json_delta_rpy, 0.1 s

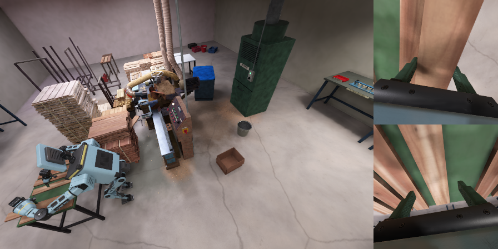R 602 -47 101, 41 1 -91, -4 100 -1, 96. L 604 253 149, 0 -1 -100, -1 100 -1, 76. Base. Camera -886 1159 1660, -17 -68 -71, -95 31 -8

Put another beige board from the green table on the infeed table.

{"right": {"position": {"x": -1.2, "y": 0.4, "z": -7.5}, "rotation": {"roll": -0.1, "pitch": 3.0, "yaw": -0.2}}, "left": {"position": {"x": -7.2, "y": 3.4, "z": 0.9}, "rotation": {"roll": 0.0, "pitch": 0.0, "yaw": 2.8}, "grip": 0.60}}
